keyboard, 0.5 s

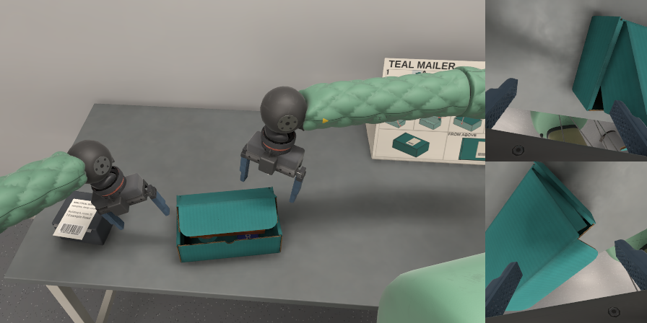R 49 712 593, -11 99 -6, 89 7 -46, 110. L -246 798 572, 33 94 3, 94 -33 10, 110. Base. Camera 933, -1 73 68, 100 1 0

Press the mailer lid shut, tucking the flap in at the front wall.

R> a32 f2 w5 k5 e19 l6 L> d4 f27 w2
